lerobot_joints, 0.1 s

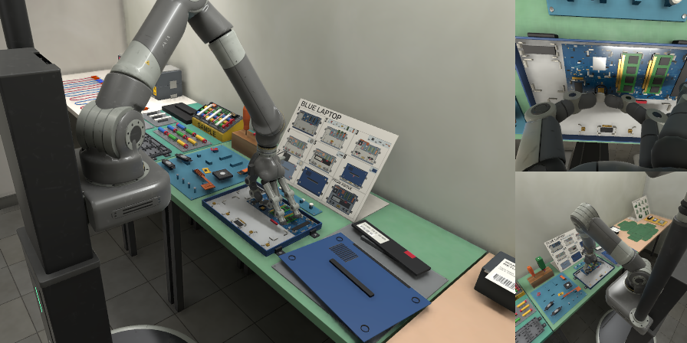R joints -31 44 -40 123 45 39 29, 499 -22 31, 0 1 -100, 3 -100 -1, 12, tips 0 -20 158, 30 126 155, 0 16 159, -30 126 155. Torso joints 785. Base. Camera -225 -868 737, 56 68 -47, 79 -61 5
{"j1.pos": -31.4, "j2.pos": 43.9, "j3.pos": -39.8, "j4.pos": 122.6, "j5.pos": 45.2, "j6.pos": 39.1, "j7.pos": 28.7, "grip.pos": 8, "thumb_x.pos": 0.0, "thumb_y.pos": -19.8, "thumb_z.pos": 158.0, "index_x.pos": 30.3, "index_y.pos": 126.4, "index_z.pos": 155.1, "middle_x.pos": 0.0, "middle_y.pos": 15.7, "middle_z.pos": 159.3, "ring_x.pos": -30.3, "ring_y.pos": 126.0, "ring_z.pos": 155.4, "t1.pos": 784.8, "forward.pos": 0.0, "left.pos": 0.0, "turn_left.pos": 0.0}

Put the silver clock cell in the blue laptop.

{"j1.pos": -31.3, "j2.pos": 44.6, "j3.pos": -39.4, "j4.pos": 122.5, "j5.pos": 45.9, "j6.pos": 38.3, "j7.pos": 28.5, "grip.pos": 0, "thumb_x.pos": 0.0, "thumb_y.pos": -12.4, "thumb_z.pos": 153.5, "index_x.pos": 30.3, "index_y.pos": 126.2, "index_z.pos": 155.2, "middle_x.pos": 0.0, "middle_y.pos": 4.1, "middle_z.pos": 153.2, "ring_x.pos": -30.3, "ring_y.pos": 126.8, "ring_z.pos": 155.4, "t1.pos": 784.9, "forward.pos": 0.0, "left.pos": 0.0, "turn_left.pos": 0.0}
